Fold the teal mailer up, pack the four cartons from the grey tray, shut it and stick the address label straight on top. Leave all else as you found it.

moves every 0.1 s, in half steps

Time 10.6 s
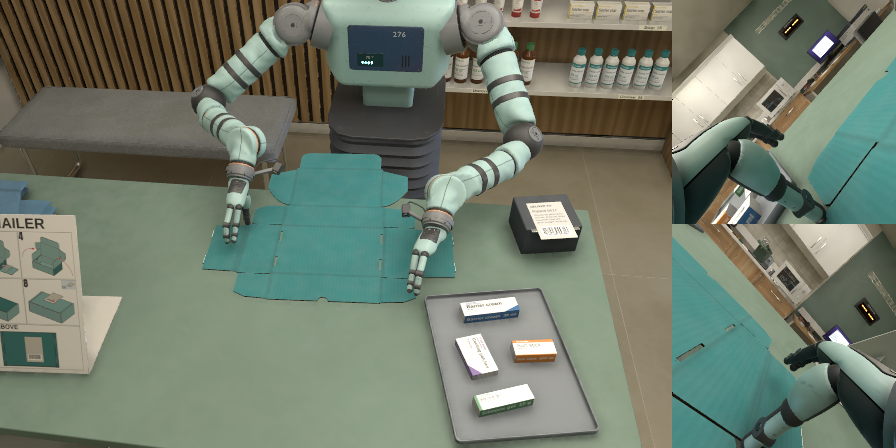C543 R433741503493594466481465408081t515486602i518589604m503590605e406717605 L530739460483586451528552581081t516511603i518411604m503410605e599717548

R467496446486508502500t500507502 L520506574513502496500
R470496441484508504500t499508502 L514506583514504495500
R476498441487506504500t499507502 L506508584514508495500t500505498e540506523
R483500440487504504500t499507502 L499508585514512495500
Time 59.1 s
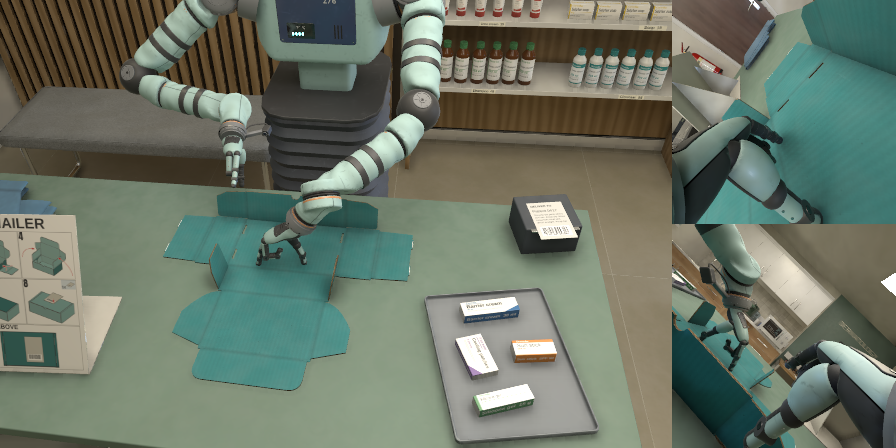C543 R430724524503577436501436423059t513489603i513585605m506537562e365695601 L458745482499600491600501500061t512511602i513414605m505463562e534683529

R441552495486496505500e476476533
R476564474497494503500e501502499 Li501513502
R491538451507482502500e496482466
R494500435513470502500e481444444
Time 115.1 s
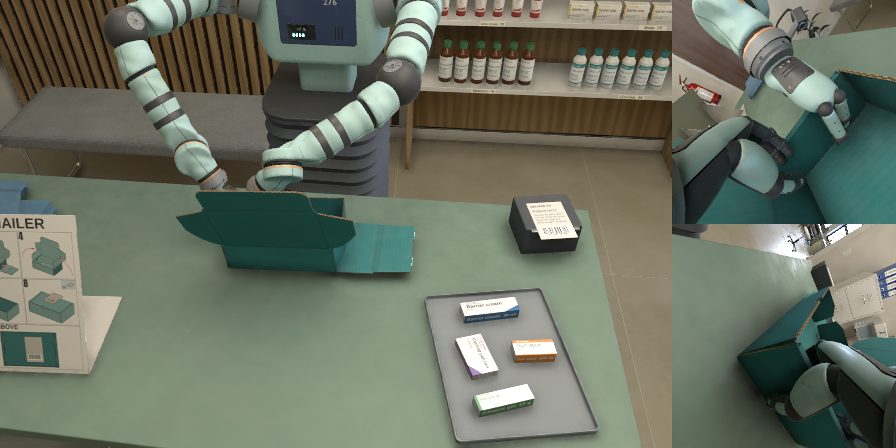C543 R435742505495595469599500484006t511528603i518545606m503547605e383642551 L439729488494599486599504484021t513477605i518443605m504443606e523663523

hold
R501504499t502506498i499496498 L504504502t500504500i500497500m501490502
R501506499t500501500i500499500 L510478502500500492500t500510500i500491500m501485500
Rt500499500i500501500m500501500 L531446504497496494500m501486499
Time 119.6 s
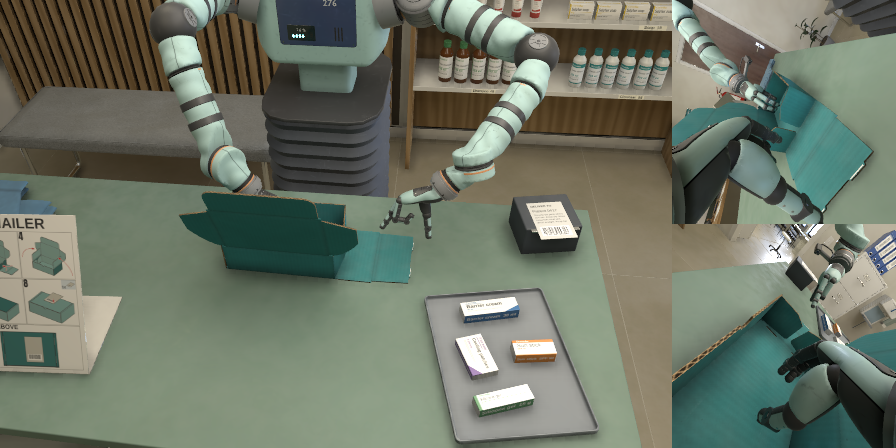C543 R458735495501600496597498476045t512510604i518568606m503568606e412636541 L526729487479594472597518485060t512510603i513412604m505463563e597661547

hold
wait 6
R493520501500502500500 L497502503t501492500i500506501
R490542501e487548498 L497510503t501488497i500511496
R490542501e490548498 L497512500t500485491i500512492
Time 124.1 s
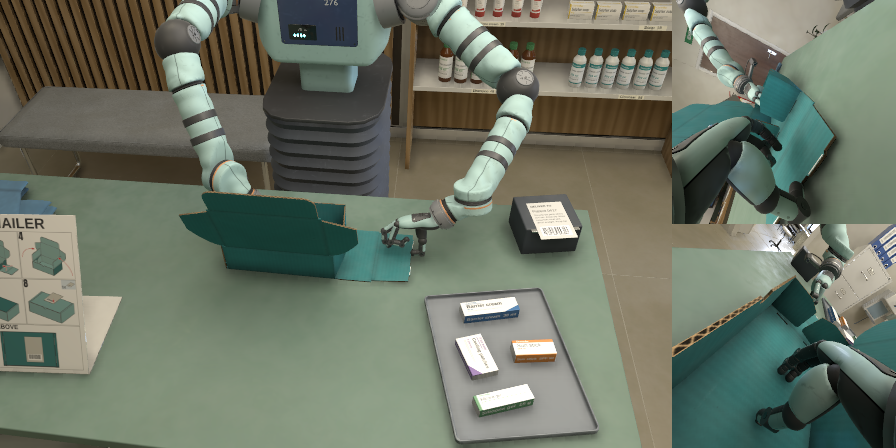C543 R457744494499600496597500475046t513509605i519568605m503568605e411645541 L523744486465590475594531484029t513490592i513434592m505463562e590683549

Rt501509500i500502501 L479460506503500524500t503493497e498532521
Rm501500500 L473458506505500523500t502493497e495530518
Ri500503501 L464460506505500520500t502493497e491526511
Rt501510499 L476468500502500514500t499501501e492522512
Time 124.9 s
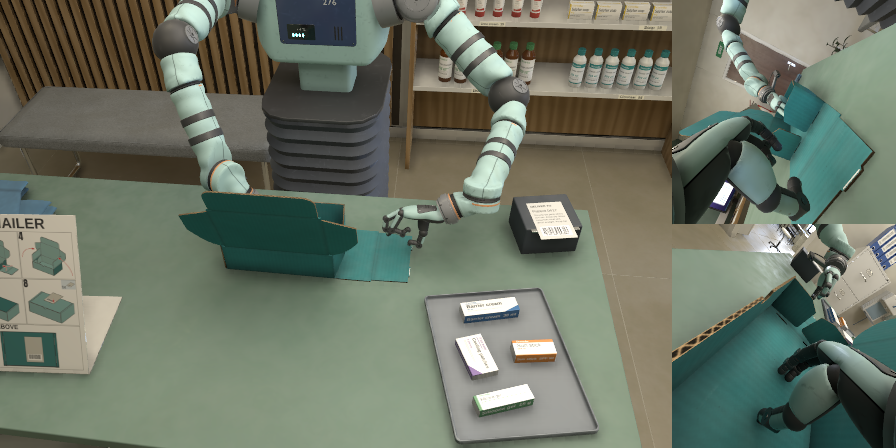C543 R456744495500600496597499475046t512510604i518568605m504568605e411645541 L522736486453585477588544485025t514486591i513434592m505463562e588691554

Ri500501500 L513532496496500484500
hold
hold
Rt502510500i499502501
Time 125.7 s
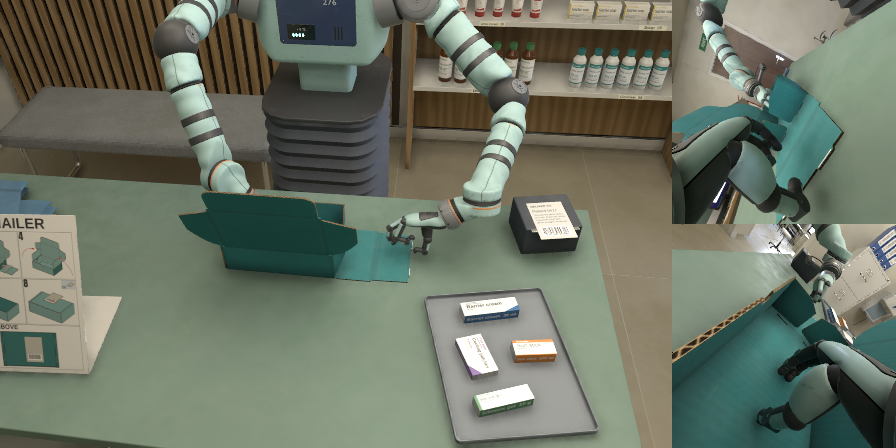C543 R456744495500600496597499475046t512510605i517568606m504568605e411645541 L525742485461589475592536484025t514487591i513434592m505463562e588691554

Ri500502500
hold
Rt503511499
hold
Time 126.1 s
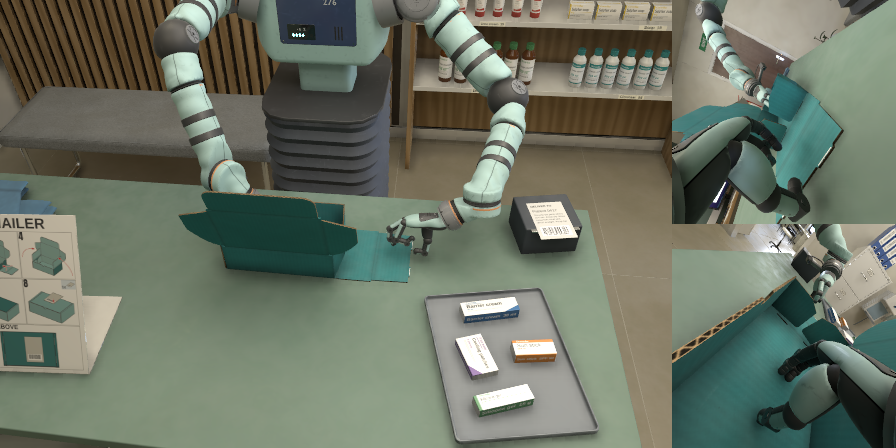C543 R456744495500600496597499475046t512510605i518568605m504568605e411645541 L525743485461589475592536484025t514487591i513434592m505463562e588692554

L499504501500498494500
L497516506498498483500
L494522508497498481500
L494516505499500487500
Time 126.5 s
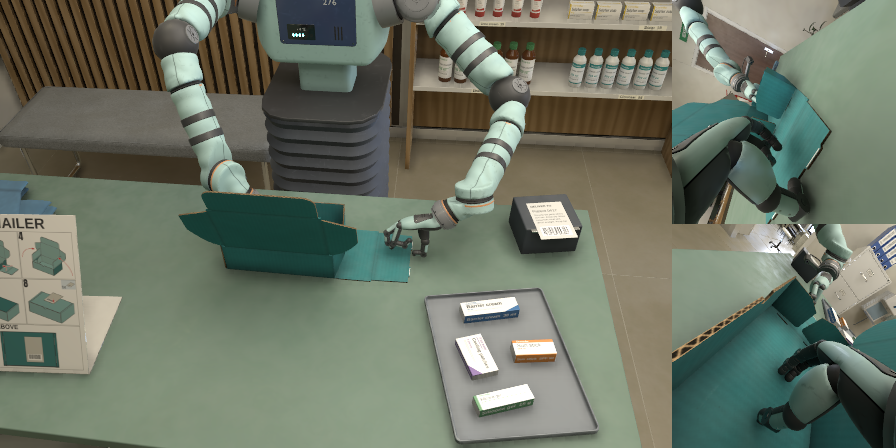C543 R456744495500600496597499475046t512510604i518568605m504568605e411645541 L524746487470592473595526485025t514487591i513434592m505463562e589691554

L493508501499500493500
Rt503511499 L490502498
L487502501
Ri500501500 L484502501
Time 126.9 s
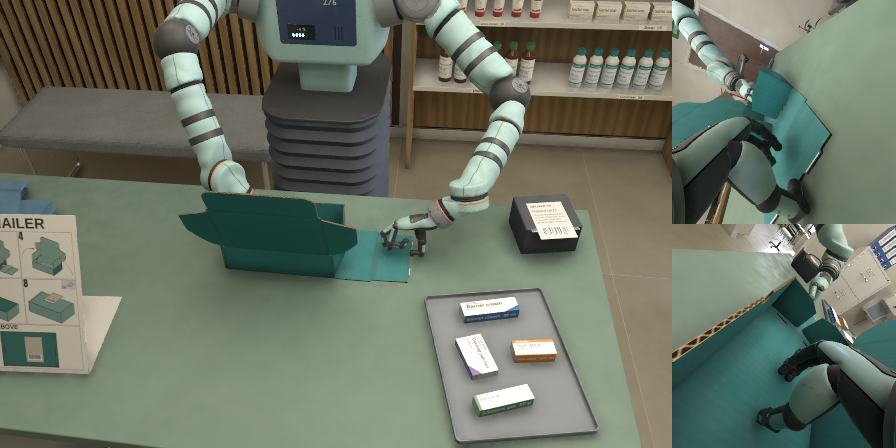C543 R456744495500600496597499475046t512510604i518568605m504568605e411645541 L523746487473592473596524485027t513488591i513434592m505463562e588690554

L484502501
Rt504512500 L484504501
hold
Rt504514499
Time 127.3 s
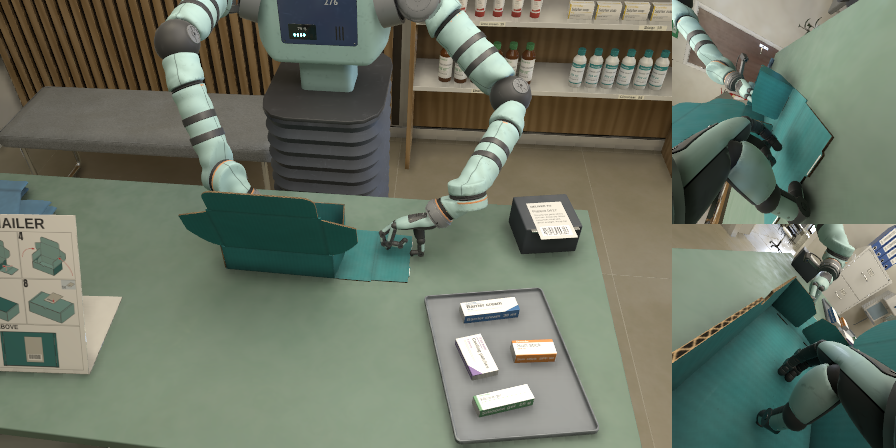C543 R456744495499600496597500475046t512509605i518567605m504568605e411645541 L523746487473592472596524485028t513490591i513434592m505463562e588690553

Rt504514499 Lt501496499
Rt504515499i500503500
Ri500503501 Lt501495499
L487500501
Rt504515499i500503501m499500500 L487492501503502506500t501494499
L486484499502500509500
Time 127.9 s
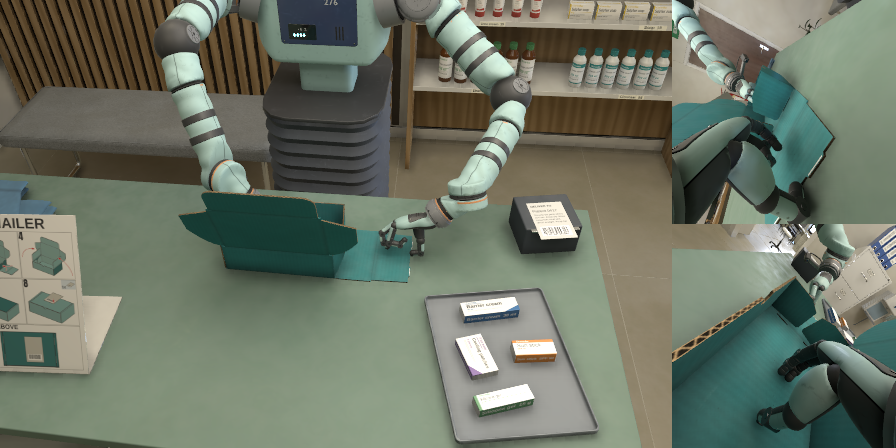C543 R456744495500600496597499475046t512510605i518567605m504568605e411645541 L522746487473592473596524485029t513490591i513434592m505463562e588690553

Rt504515499 L484476501502500511500t502493497
L483468502504500516500t501492497
Ri500504500 L477464502503500519500t502491496
L469464504503502519500
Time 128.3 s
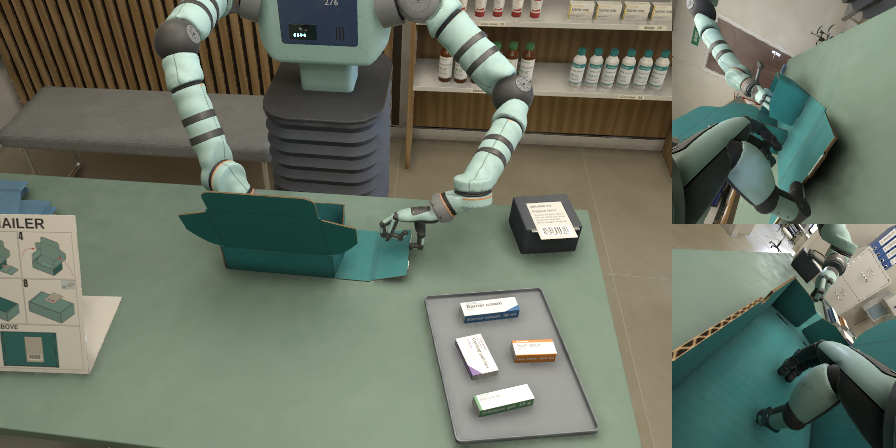C543 R456744495500600496597499475046t513509605i518567605m503568605e411645541 L522739487464590474593534486029t513490592i513434592m505463562e590690554

L462464506505502520500t502491496
Rt504516498 L462476506503500519500t502492497
L470494503
Lt504499500
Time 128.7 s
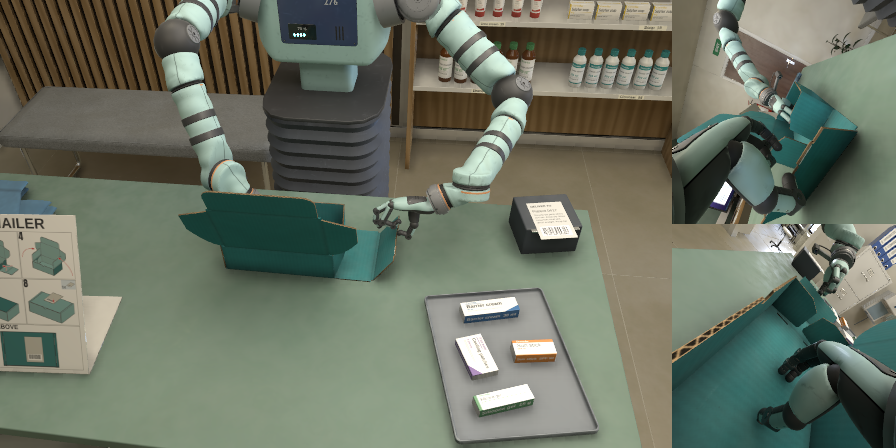C543 R456744495499600496597500475045t512510604i518568605m503568605e411645541 L517732488455586476589542486020t512481587i513434592m505463562e589690554

Lt504502501
Lt504504502
Lt504506503
L501508499501500504500t505507504
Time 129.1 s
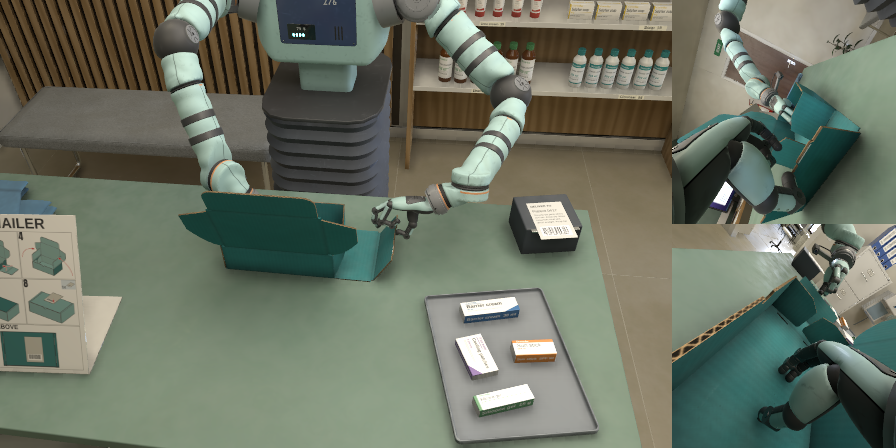C543 R456744495500600496597499475045t513512604i518569605m503568605e411645541 L516732488455586476589543486019t512480587i513434592m505463562e589690555

Rt504513499i500502501 L511504498t505507504
L523516495t504506503e501502504
Ri500501501 L531532493500500500500t502504501e498504504
L527546494499500493500
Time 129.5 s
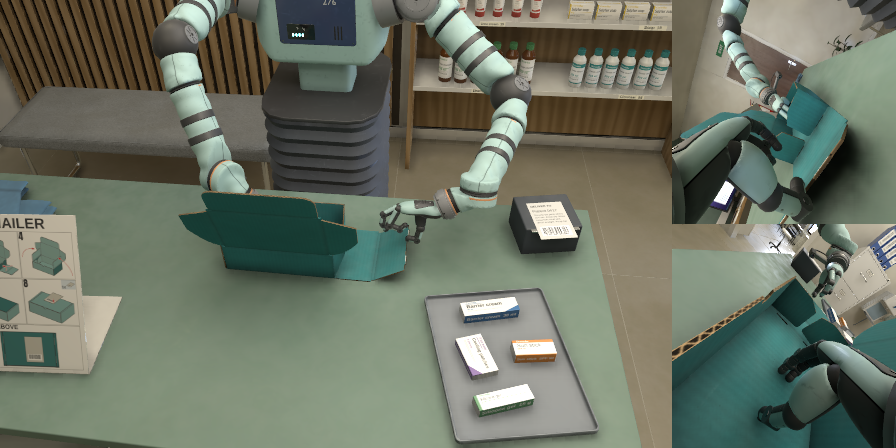C543 R456744495500600496597499475044t513512604i518569606m503568605e411645541 L521736487454585476589544486027t516488591i513434592m505463562e589691555

L519554497498500486500t498500500
Rt504512499i499501500 L501540499t497498500
Ri499501500 L484518501
Rt504512500 L477502502
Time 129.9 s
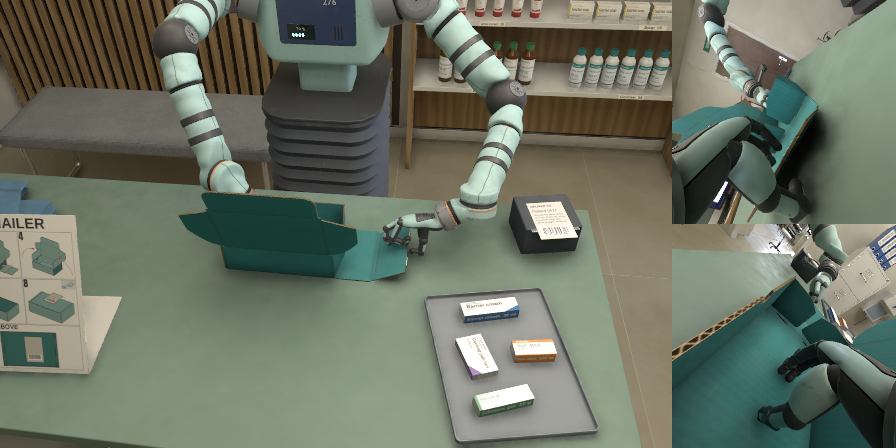C543 R456744495500600496597499475044t513512604i518569606m503568605e411645541 L522744487459588475591539485026t514488591i513434592m505463562e587694555

Ri499500500 L477492502501500501500
Rt504511500 L477474502501500504500
L477456502
Rt504511499 L473448503500500500500
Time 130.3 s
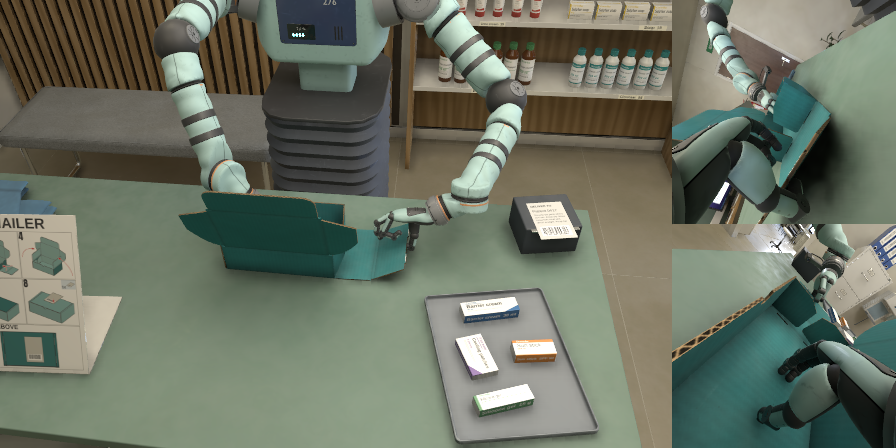C543 R456744495499600496597500475045t513511605i518568605m503568605e411645541 L517739488457587476590540485026t513487591i513434592m505463562e588692555

L469446504500500494500t500500499
L462444506499500493500e514462479
Rt504511499 L453442505498500491500
L444448508498500486500
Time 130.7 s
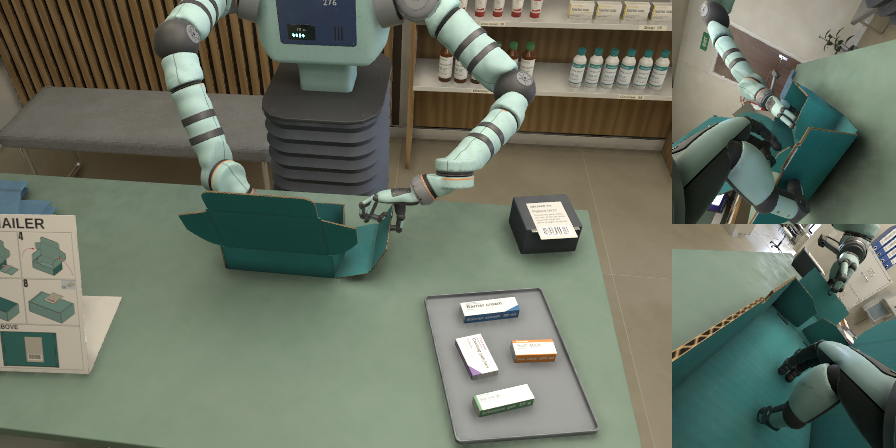C543 R456744495499600496597500475045t513511605i518568605m503568605e411645541 L509727489462589474593535485026t514488590i513434592m505463562e590685550

L437456509498500477500
L427468510497500467500t501499500
L423480511495502459500
L423492511493500452500
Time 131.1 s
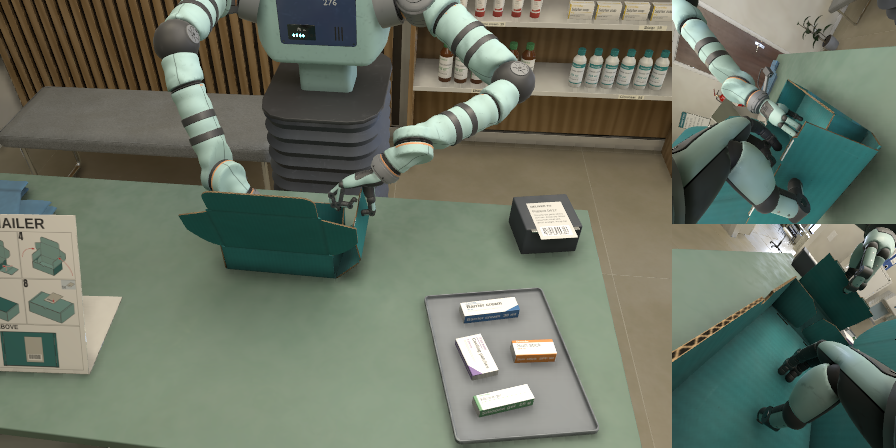C543 R456744495500600496597499475045t513511605i518568605m503568605e411645541 L495720491484595471598511484026t514487590i514434592m505463562e583673538

L424504512491500446500
L433514510491500446500t500499500
Rt504510499 L442518508492498450500
L463512504494498467500t499499500
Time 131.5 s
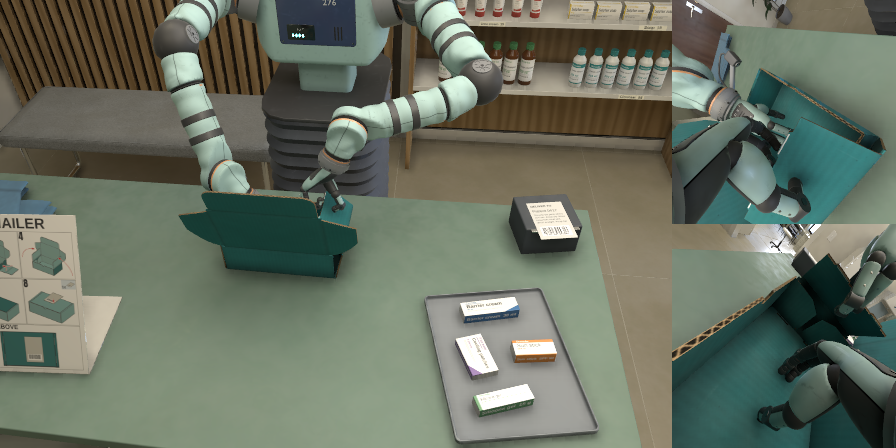C543 R456744495500600496597499475044t513511605i518569605m503568605e411645541 L481723493522591465595472485026t514487590i514434592m505463562e561665525

L487504501498500486500
hold
hold
Rt504509499i499499500
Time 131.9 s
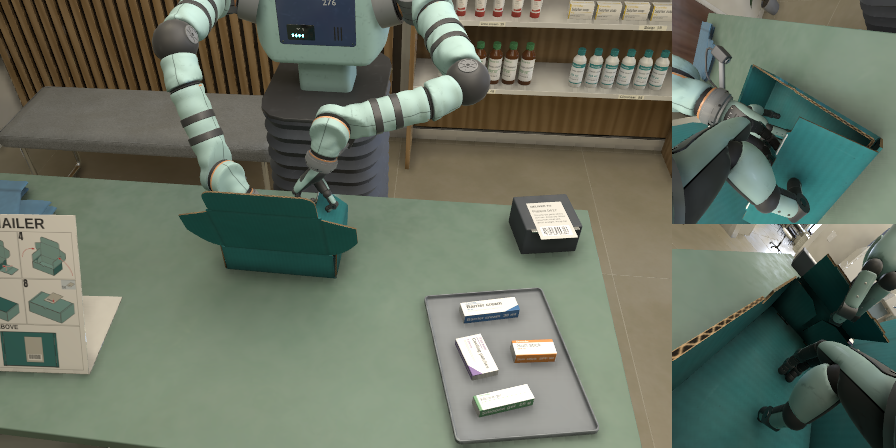C543 R456744495500600496597499475044t513512604i518569605m503568605e411645541 L480723494528589464593465485025t513487590i514434592m505463562e557664523

Rt504509499 L504498499501500504500
L520480495505500520500
Rt504509500 L536460492508500536500
L546446488510498543500
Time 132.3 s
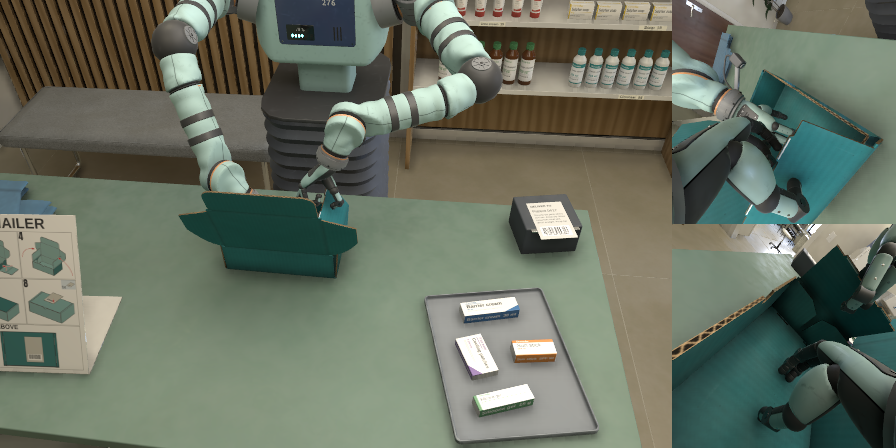C543 R456744495500600496597499475045t513511604i518569605m503568605e411645541 L483719493515593467597479485025t513487590i514434592m505463562e567664526

Rt504508500i500498500 L546440482511498544500
L538436476514496542500
Rt504509500 L528440474517494536500
L515462484512496522500t500501500
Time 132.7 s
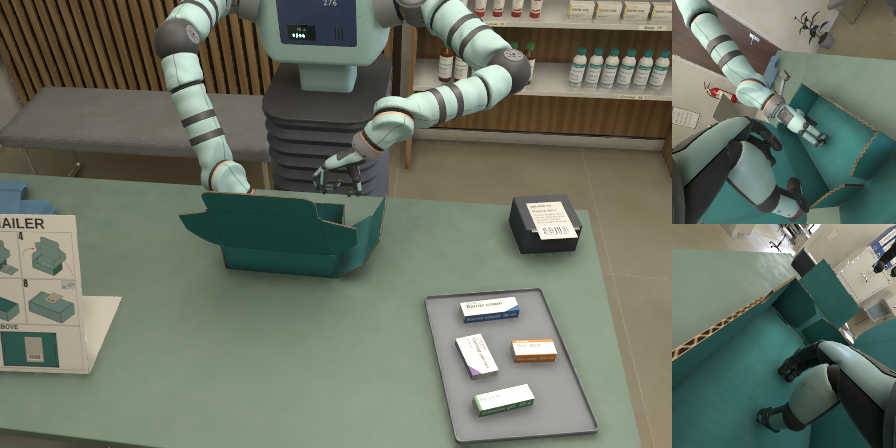C543 R456744495500600496597499475045t513510604i518568605m503568605e411645541 L491706489487596476599511487025t513486590i514434592m505463562e580664533

hold
hold
hold
Rm501500500 Lt500500501i500499502
Ri499500501 Lt501503507i500494508m500499510
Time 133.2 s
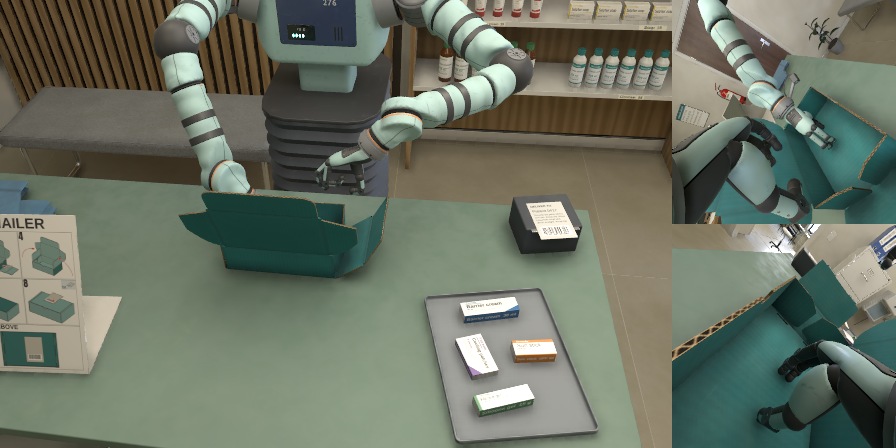C543 R456744495500600496597499475045t513510604i518568605m503568605e411645541 L491704489483596478598514488026t513487591i513434592m505463562e581664533

Lt502511512i501486512m499489528
Lt502519512i503482510m498463540
Rt504510500 Lt499519506i504486505m499451532
Lt499512502m500463515
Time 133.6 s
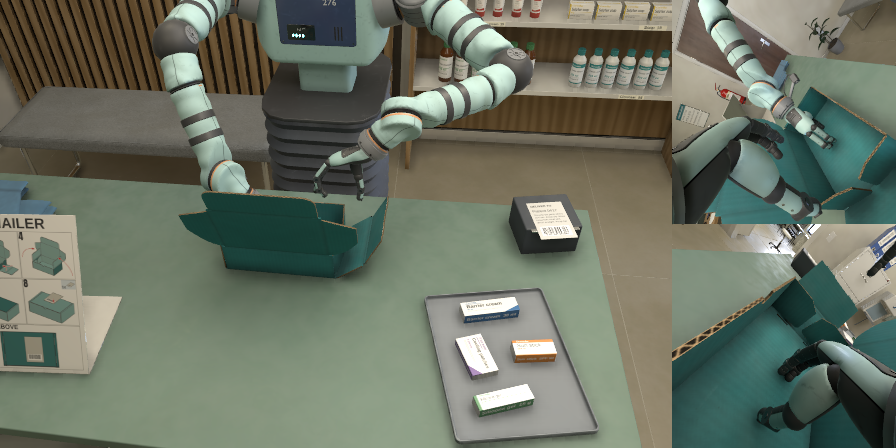C543 R456744495500600496597499475045t513511604i518568606m504568605e411645541 L491704489484596478598514488074t514506604i516414605m503426605e581664533

Lt498505500i502496500m500479502
Lt499503499m500490499
Rt504509500
hold
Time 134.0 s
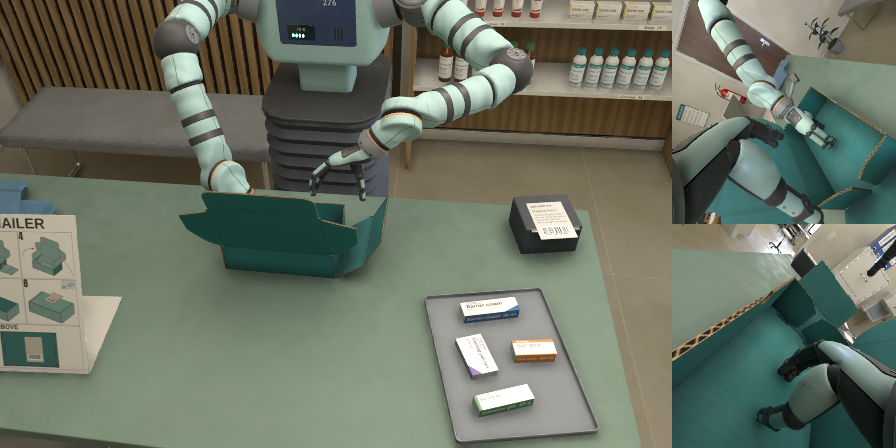C543 R456744495500600496597499475045t513511605i518568606m504568605e411645541 L491704489483596478598514488081t513510603i518411604m503411605e581664533

hold
L534504496499500501500t500495501i500502500m500502500
L568508494500500503500t500487501i500507501m500508500
L584510494501500504500t500483501i500512501m500513500
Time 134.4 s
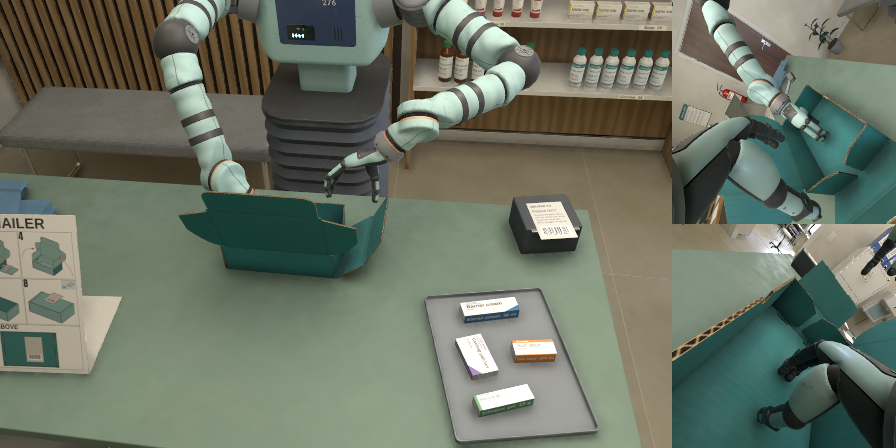C543 R456744495500600496597499475045t513511605i518568606m504568605e411645541 L501705488482596478598516488075t513503604i518416605m503416605e586664537

L588512489500500506500t500485500i500514500m500513500
L588512489t500487500i500512500m500512500
Ri500501499 L587512491500500503500t500494500i500512500m500512500
L585516492501500504500t500495500i500506500m500505500
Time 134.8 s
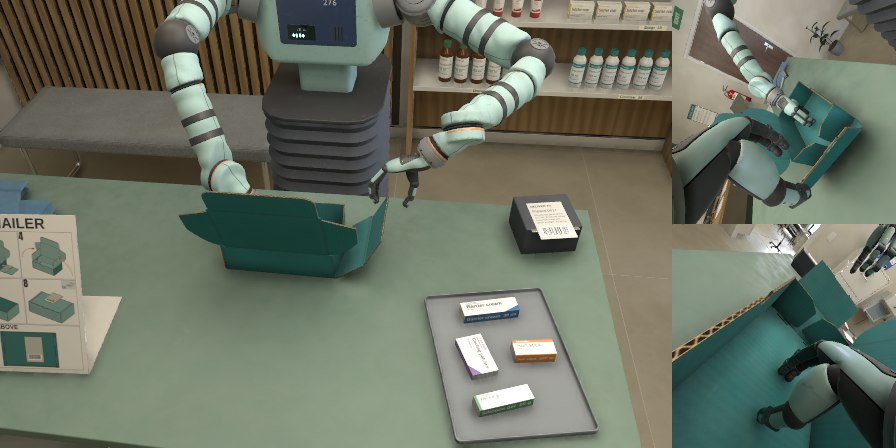C543 R456744495500600496597499475045t513511605i518568605m504568605e411645541 L521708486478595477597519488045t513489604i518432605m503431605e595665546

L577522492500500506500i500505500m500505500
L551536494500500506500t500495500m500501500
Rm499500500 L524552497501500504500t500486498i500508499m500504499
Ri500500501 L506558497501500504500t500498500i500502500m500501500
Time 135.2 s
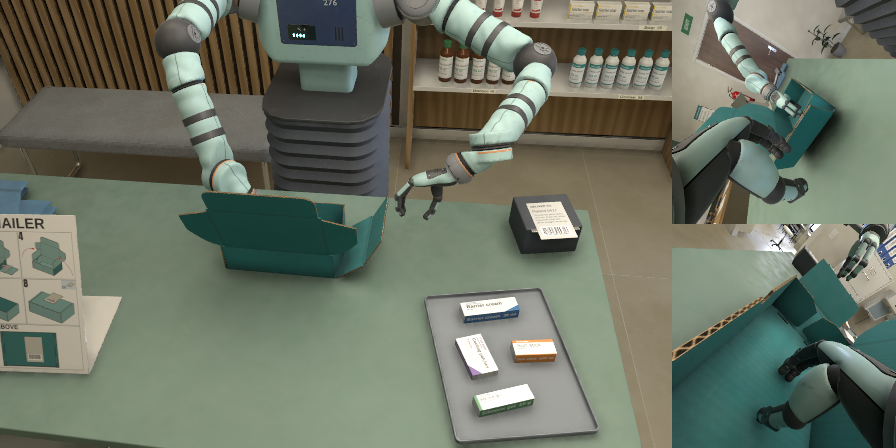C543 R456744495499600496597500475045t513511605i518568605m504568605e412645540 L531717485474594477596524488032t513481604i517438605m504434605e598670552

L496558498501498504500t500503500i500499500e490530504
Rt503508500 L494556500501498504500t500507501
L493554501501500504500
L481548503500500508500
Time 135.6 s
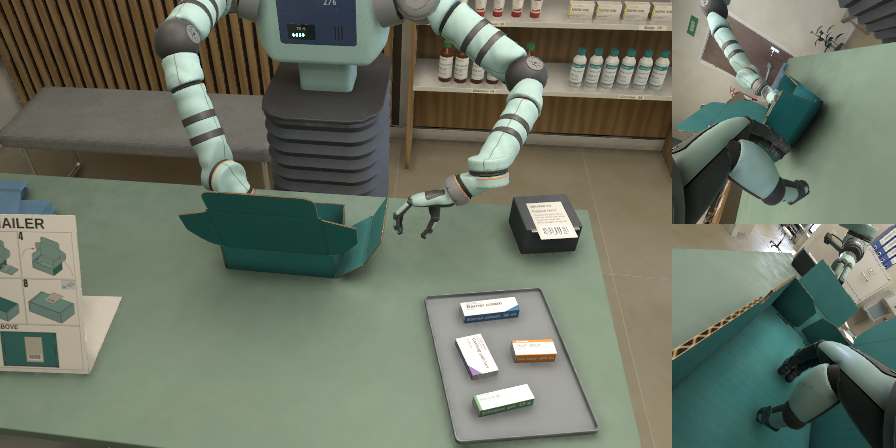C543 R456744495499600496597500475045t513510605i518568605m503568605e411645541 L529730486470593478595528489039t513486604i518435605m503434605e595678552

L469540504501500513500
L457530504501500516500
L453522505502500517500
Ri499501500 L452516507502500517500
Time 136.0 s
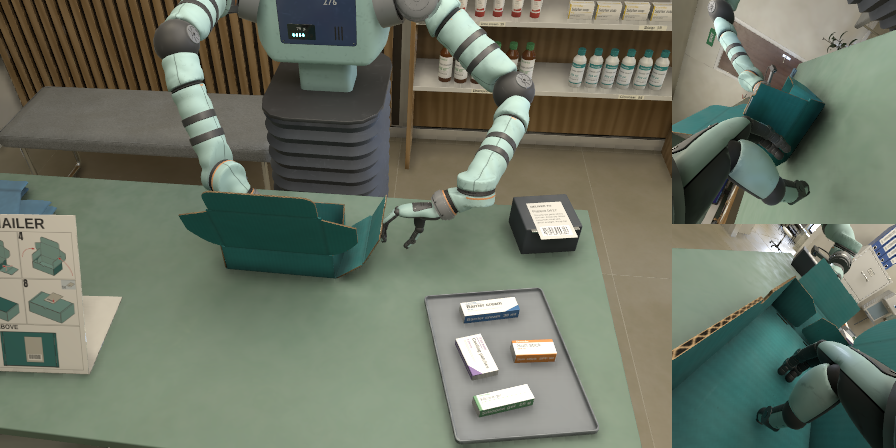C543 R456744495499600496597500475045t513510605i518568605m503568605e411645541 L521736487460589479592539489040t513487604i518435605m503434605e590687553

L449510506502500517500
L450500508502498523500
L451488509503498530500
L454478507503500530500e470542512
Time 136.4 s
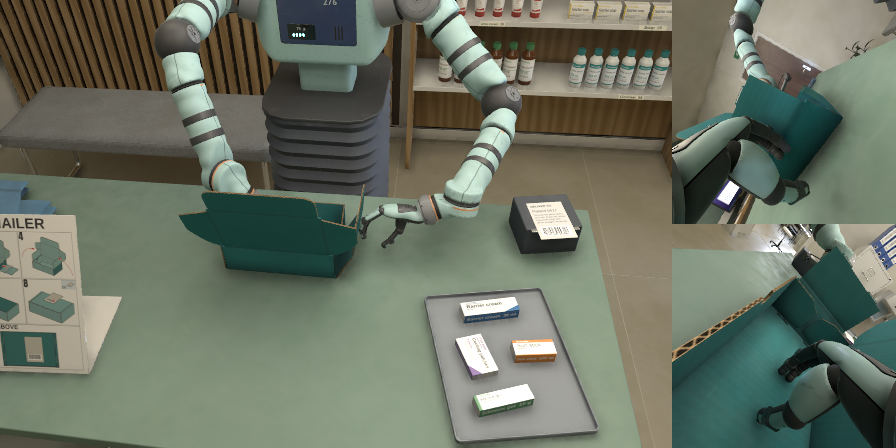C543 R456744495499600496597500475045t513510605i517568605m503568605e412645541 L509735489442579481582557490039t513487604i518435605m503435605e584695554

Rt503508500i500502501 L456474505503500527500e467542511
L457470504503500521500e470536512
L459468505502500517500e471530510
L456474505501500510500e472524504
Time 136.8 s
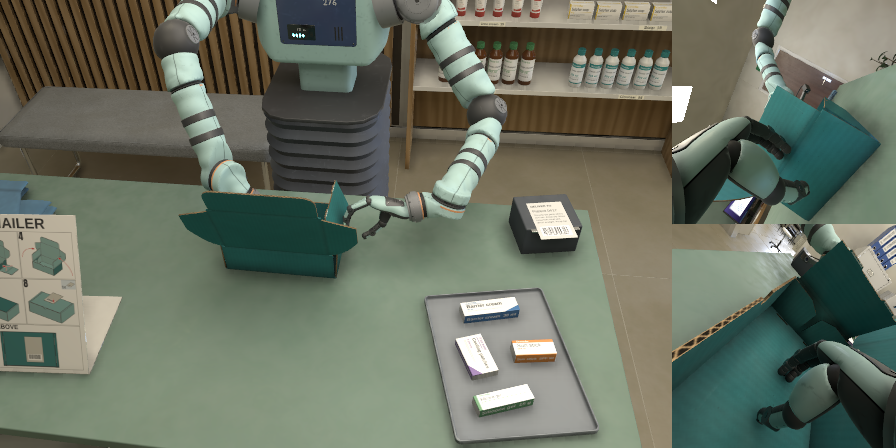C543 R456744495500600496597499475045t513511605i517568606m503568605e411645541 L500729490432571482573568491039t513487604i517436605m503434605e578703557

L455484504i500498500
L453492502499500496500i500496501
L450498502498500486500i501491502
Rt503508499 L457508501497500467500i501492501
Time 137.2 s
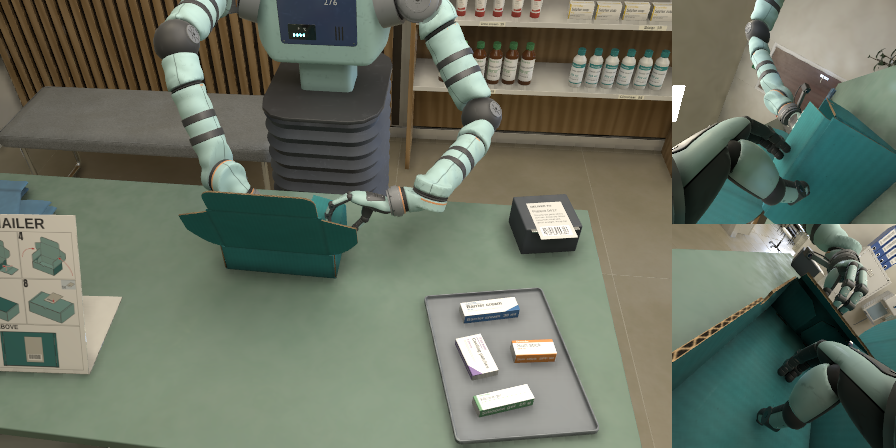C543 R456744495500600496597499475045t513510605i517567606m503568605e411645541 L491727491434573482575566491040t513487604i517435605m503434605e574704555

Ri501503500 L470514500495500447500i501496500
L482516501494500440500i501499500
Ri501503500 L487518501492500442500
Rt502507500 L489524502492502444500t500495500i500502500m500501500
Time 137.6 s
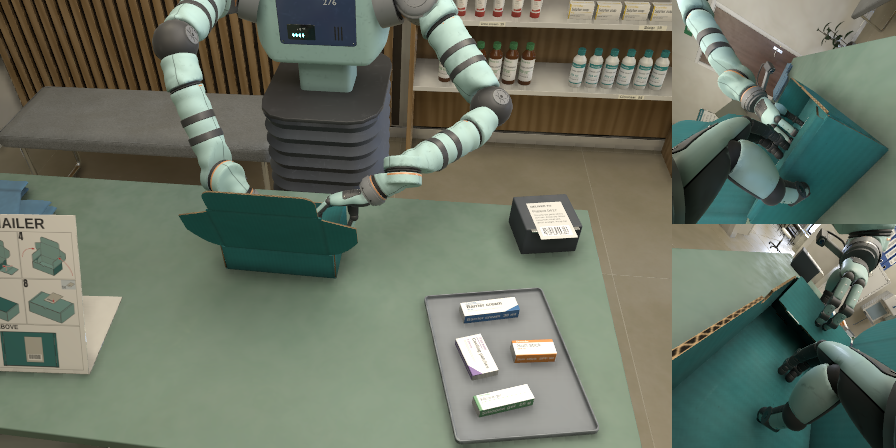C543 R456744495500600496597499475045t513511604i518568605m503568605e411645541 L487732491473594477596525488043t513488604i518431605m503433605e576691544

Ri500502500 L493530504491502449500t500492499i499505500m500502500
L500528506489502464500
L504520510490504480500t501493499i500505500m500503500
L504512507493504490500t502492499i500504499
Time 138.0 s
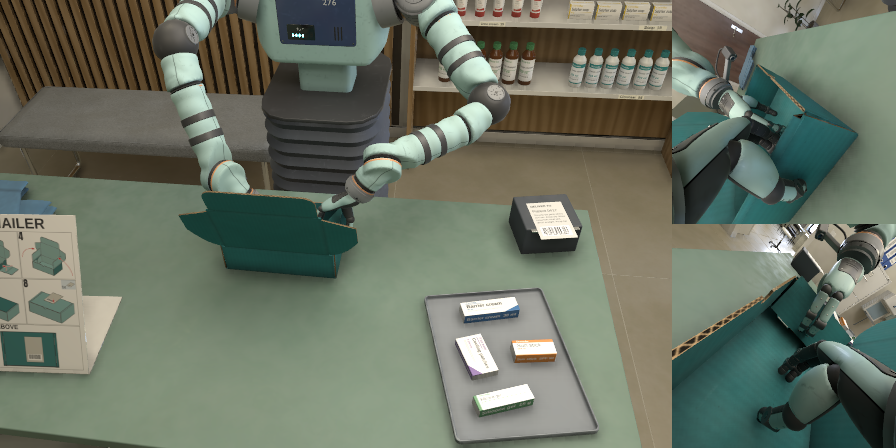C543 R456744495500600496597499475045t513511604i518568605m503568605e411645541 L488737492494595470599502486036t512483604i517434605m503435605e573685538

Lt502491499i500505499m500503499
Lt502495500i500503500m500502500
Lt501497500i500502500
Lt501499500i500501500
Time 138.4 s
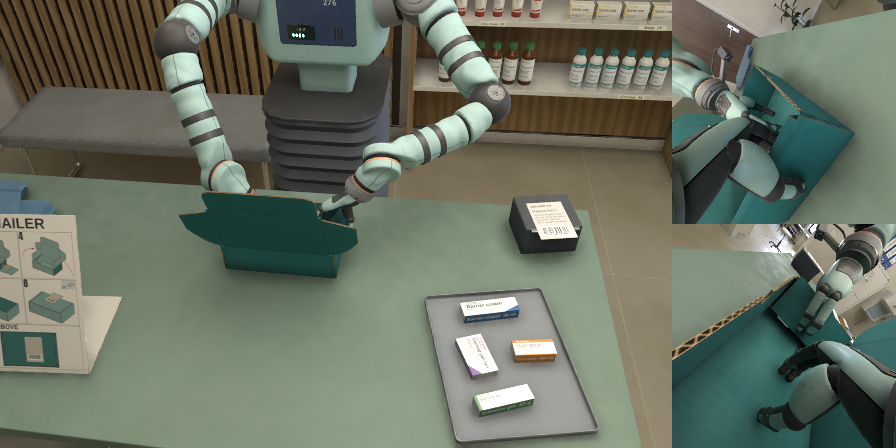C543 R456744495500600496597499475045t513511604i518568605m503568605e411645541 L488738493495595469599500485032t512482604i517436605m503438605e573685538

Lt502497500
L501500499t502486497i500508499m500503499
Rt501507501 L504500499t502485497m500504499
L506500500t502483496i500510498m500505499
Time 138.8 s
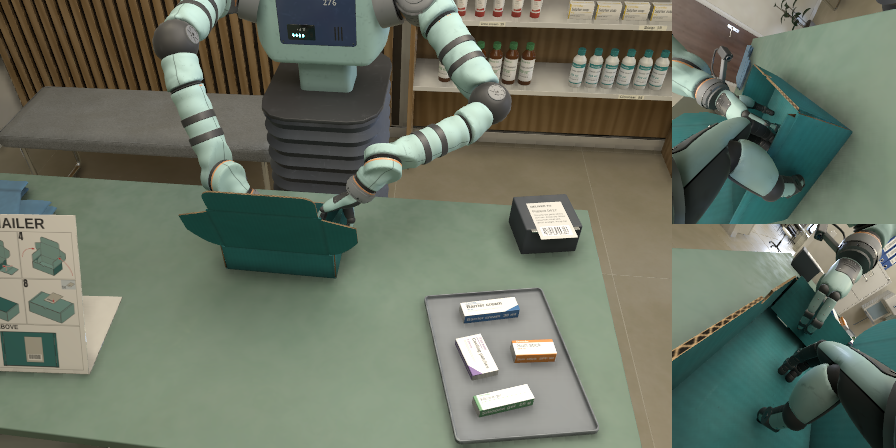C543 R456744495500600496597499475045t513511604i518568605m503568605e411645541 L489738493495595470599500485025t512478604i517440605m503441604e574685538

L504500499t503484496i500510498m500505499
L504500499t503484496i500510498m500505499
L504498499t503484495i500511497m500505499
L504498499t503484495i500512497m500506499
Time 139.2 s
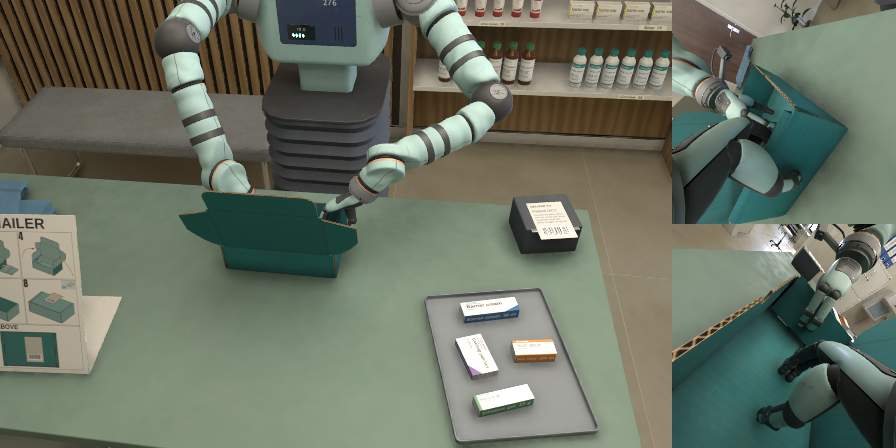C543 R456744495499600496597500475045t513511605i518568605m503568605e412645541 L490738492495595470599500485018t512473603i517442605m503443604e575685539

Ri500502501 L506498500t503484494i500514496m500508498
Rt501506500 L506498500t503484494i500515496m500509498
Lt504483494i499516495m500510497
L504502499t504483494i499517495
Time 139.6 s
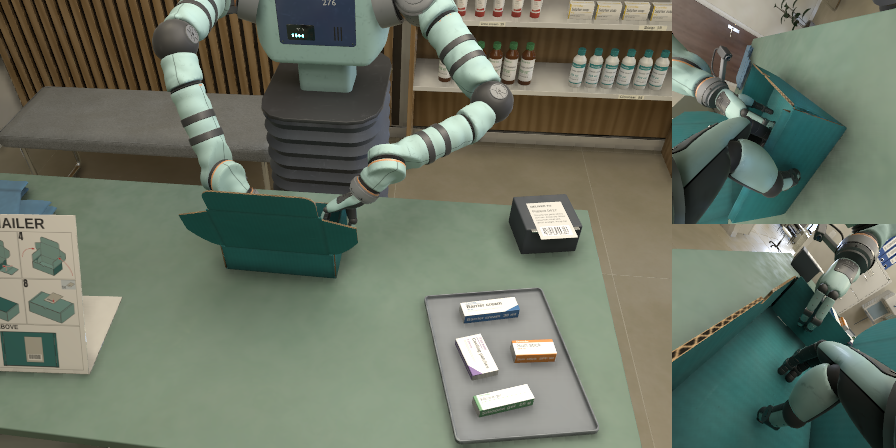C543 R456744495500600496597499475044t513512605i518568606m503568605e411645541 L491738492495595470599500485015t512471603i518443605m503444605e575685539

L507506499t504481492i499517494m501511496
Rt501505499 L507510499t505480492i500518494
Ri500501500 L504514499m501511496
Rt501504499 L503516500
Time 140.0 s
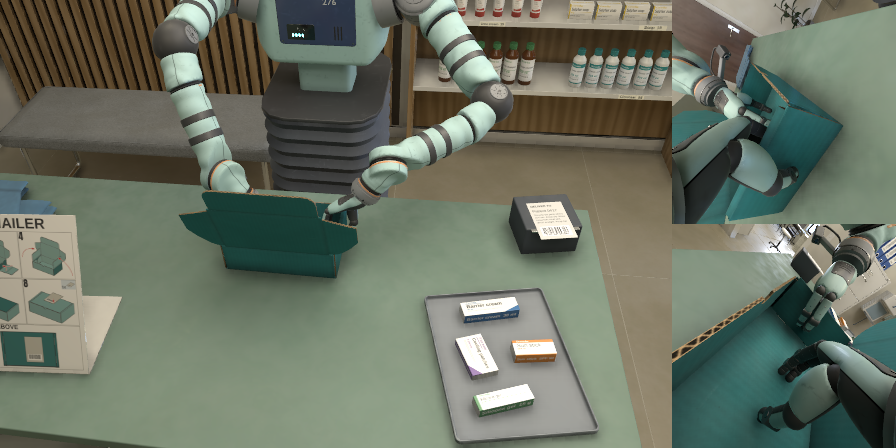C543 R456744495500600496597499475045t513511604i517568606m503568605e411645541 L491739492495595469599500485009t512468602i518446604m504446604e575686539

L503518500t506479491i498518493m500512495
L503520500
L500518500t506478489i499516493
Rt502505501i501502500 L500516500t506477489i501515494m500509497
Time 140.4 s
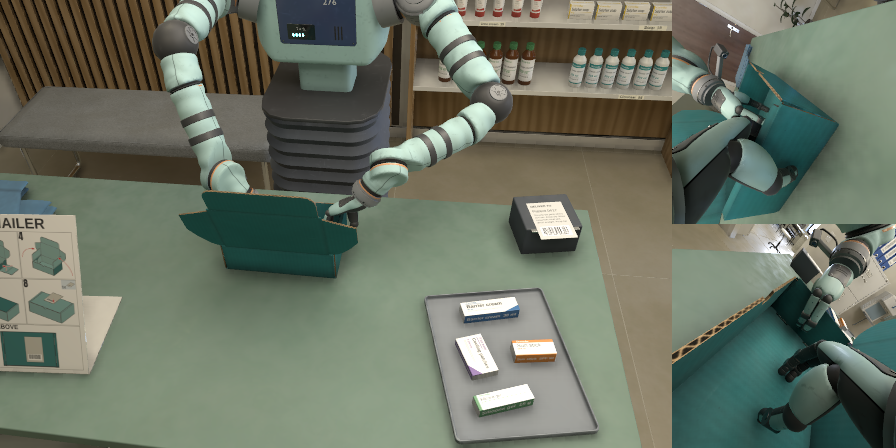C543 R456744495501600496597498475045t512510604i517568605m503568605e411646541 L491740492495595469599500485003t511466602i516451603m503450603e575686540

Lt507476488i501515494
Lt505474486
Li498516493
R500520503i501500500m500499500 Lm501508497
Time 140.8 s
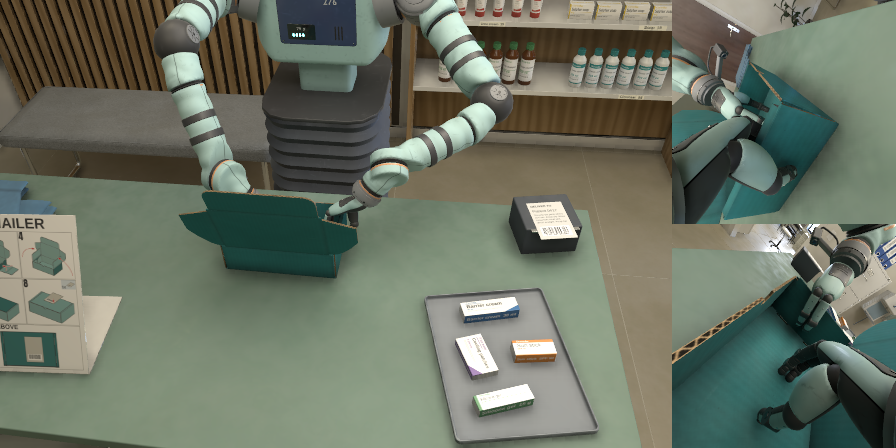C543 R456744495499600496597499475045t512510604i517568605m503568605e411645541 L492740492495595469599501485003t511466602i515451603m503450603e575686540

R500492503t501508500i500493500m500493500 L501510499501502499500t505480490i500512495m501506498
R500454503t500512500i500488500m500488500 L502504496t505485494i503508497m501504499
R503410497t500504500i500494500m500494500 L502504496t504489496i503506498m501503499
R513388496499496499500t500505499i500498500m500499500 Lt503491497i501505498
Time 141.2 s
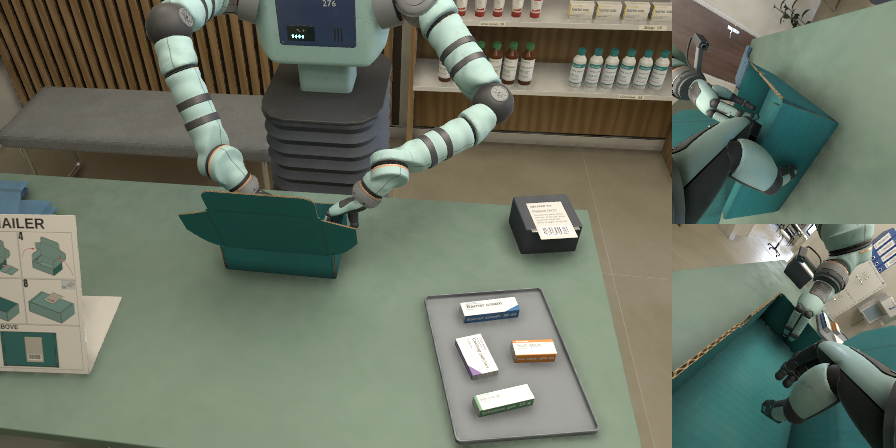C543 R457731494501600496597498475028t513519605i518559605m503559605e410636542 L492740492495595470599501484004t512466602i517449604m504449604e576686540

R543404482496494501500t500502500i500497500m500498500 Lt502493498i501505499m500503499
R579438462491492502500t500501500i500498500m500499500e568478494 Lt502494499i500504499
R600466449490490504500t500504499i500496499m500497499e578516490 Lt502495499m500502500e497502500
R601482445488490505500t500502500i500498500m500497500e581538491
